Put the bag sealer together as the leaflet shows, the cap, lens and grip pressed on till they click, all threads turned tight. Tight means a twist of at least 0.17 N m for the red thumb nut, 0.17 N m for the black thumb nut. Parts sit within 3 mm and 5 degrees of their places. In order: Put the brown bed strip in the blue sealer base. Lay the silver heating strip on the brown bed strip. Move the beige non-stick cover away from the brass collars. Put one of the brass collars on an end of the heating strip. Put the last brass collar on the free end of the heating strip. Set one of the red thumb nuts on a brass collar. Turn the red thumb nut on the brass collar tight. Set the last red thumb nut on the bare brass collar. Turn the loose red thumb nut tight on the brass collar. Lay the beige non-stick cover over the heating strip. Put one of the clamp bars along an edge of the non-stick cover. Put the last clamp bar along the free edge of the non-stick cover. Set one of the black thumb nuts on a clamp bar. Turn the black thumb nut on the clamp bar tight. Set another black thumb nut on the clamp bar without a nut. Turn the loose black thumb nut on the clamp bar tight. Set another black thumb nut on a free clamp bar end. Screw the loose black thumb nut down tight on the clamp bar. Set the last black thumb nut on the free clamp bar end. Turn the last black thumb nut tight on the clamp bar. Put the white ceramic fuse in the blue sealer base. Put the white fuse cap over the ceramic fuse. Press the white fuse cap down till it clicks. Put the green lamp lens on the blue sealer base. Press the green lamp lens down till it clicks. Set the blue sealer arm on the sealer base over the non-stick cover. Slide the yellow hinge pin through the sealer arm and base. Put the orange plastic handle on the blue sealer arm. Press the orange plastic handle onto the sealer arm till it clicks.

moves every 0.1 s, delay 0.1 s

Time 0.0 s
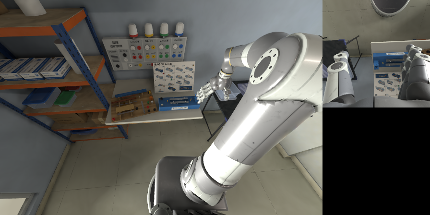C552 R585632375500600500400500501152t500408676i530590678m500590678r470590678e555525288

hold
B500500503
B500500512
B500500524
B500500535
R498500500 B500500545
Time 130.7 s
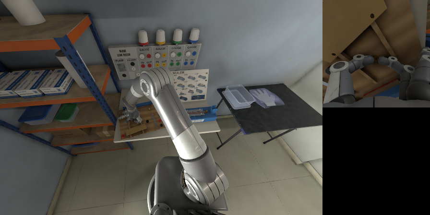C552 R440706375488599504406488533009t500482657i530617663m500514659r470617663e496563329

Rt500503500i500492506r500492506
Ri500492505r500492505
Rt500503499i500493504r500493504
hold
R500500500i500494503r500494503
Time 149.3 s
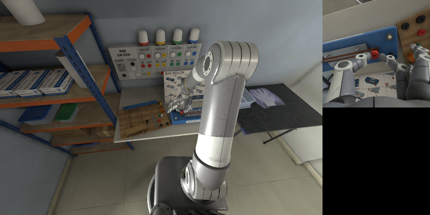C552 R542680383500600500401500516019t500473676i530606670m500516677r470607670e543538317

R499506499
R500505500
hold
R500501500m500495498
Rt500504499i500498501m500493498r500498501
Rm500495498
Ri500498501m500494498r500498501
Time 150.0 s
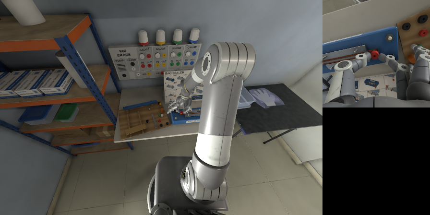C552 R542682383500600500401500516019t500473676i530605671m500516676r470605671e543539318

Ri500498501m500495498r500498501
Rt500501500i500500501m500498500r500500501
Rt500499500i500501499m500501500r500501499
Rt500498500i500501499m500502500r500501499
Rt500497500m500502500
hold
Rm500501500
Rt500502500i500509495m500505501r500509495
Rt500505500i500519486m500502502r500519486
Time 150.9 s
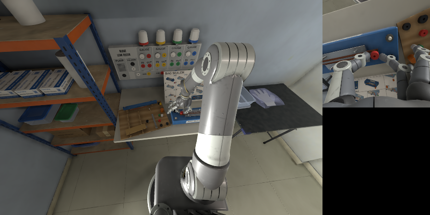C552 R542682383500600500401500516025t500470676i530606670m500518677r470606670e543539318

Rt500506500
Rt500502500
Rt500503498i500503498m500496498r500503498
R499500500500501500500t500508497i500496504m500488495r500496504
R499501500500506500500t500513495i500493506m500482492r500493506
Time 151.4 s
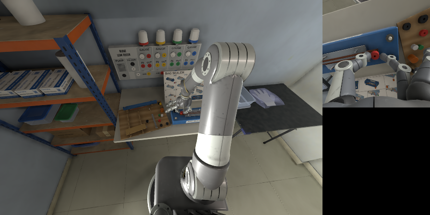C552 R542682383500600500401500516022t500473676i530625657m500518677r470625657e543539318

R499501500500514500500t500514495i500493506m500483493r500493506
R499500500500530500500t500515495i500492506m500483493r500492506
R499500499500545501500i500492506r500492506
R499500499500551501500i500492506r500492506
R499500499500553500500i500492505r500492505
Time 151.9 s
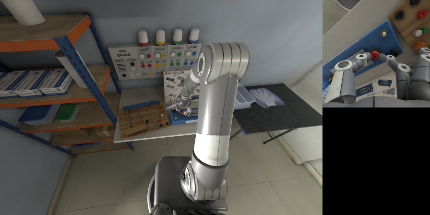C552 R542683383500600500424500565017t500475675i530613667m500516676r470613667e538539318

R498500499500553500500i500492505r500492505e477502501
R497500498500553500500
R497500498500553500500i500494503r500494503
R496500498500552500500
R496500499500552500500t500513496i500496502m500481493r500496502
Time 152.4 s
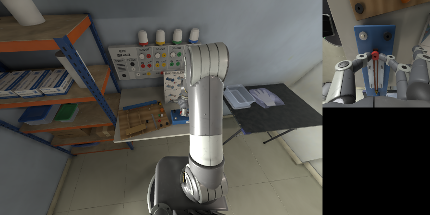C552 R542683383500600500515500599017t500476675i530602673m500517677r470602673e526540319

R496500499500553501500t500512496i500496502m500481492r500496502
R495500500500553501500
R495500500499552500500
R495500501500552500500i500497501r500497501
R495500501500553500500
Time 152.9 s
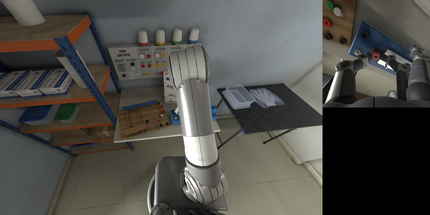C552 R542683383501600499592500539018t500478675i530598675m500519677r470598675e515543319

R496500501500553501500
R496501502501552501500e473512501
R496500501501552500500e471514500
R496500501500553500500t500507497m500484494r500499500
R496500502500553501500t500502499m500494498r500499500
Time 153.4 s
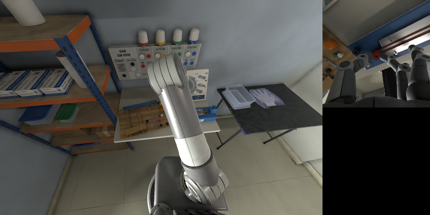C552 R542683383501600500582499442018t500479675i530595676m500519677r470595676e501550319

R497501502500548500500t500499500m500501500r500501500
R499503501500524500500t500497500m500501500r500501500
R501505500500496500500t500496500m500502500
R503503499501472500500
R502501499500455501500
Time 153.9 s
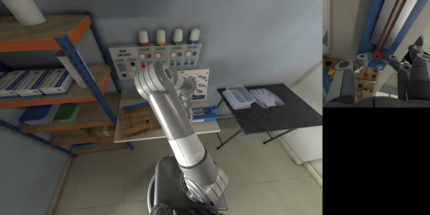C552 R543684383501600499552499415024t500476675i530595676m500523678r470596676e498553320

R501499500500449500500t500498500i500508496m500502500r500508496
R501499501500448500500t500498501i500517491r500517491
R500500500500448500500t500498501i500517490m500502500r500522486
R500500500500448500500t500498501i500516489
R500500499500448500500i500514489r500512491
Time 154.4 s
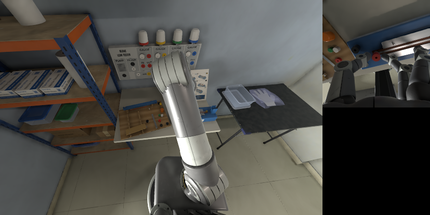C552 R543684383500600500600500497029t500473676i530611668m500525678r470614666e512545320

R500499500500448501500i500511492r500508493
R500499500499448500500i500507495
R500500500500449500500r500502498
R500500500500449500500r500503497
R501500499500449500500i500500499r500503497
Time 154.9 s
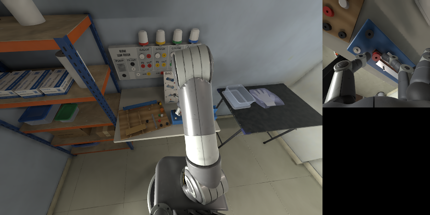C552 R543684383500600500555500584030t500472676i530624658m500526678r470620661e525541319

R501500500500448500500r500505496e517497500
R500500500499448500500i500503497r500503497
R499500500499449500500
R500500500500449501500i500505496r500505496
R501500500500448501500i500505496r500503497
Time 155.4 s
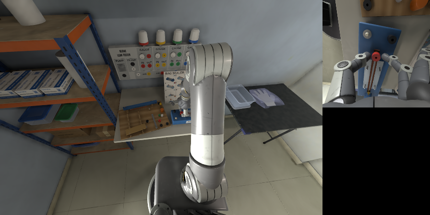C552 R543684383500600500458500591030t500472676i530622660m500526678r470619662e536540319

R501500500500448500500t500504500i500502498m500497500r500505495
R500500500500448500500t500505500m500496500
R500499500500456500500t500505500m500496500
R500499500500494500500t500501500i500502498m500499500
R500500500500535500500t500504499i500502498m500494499r500504496
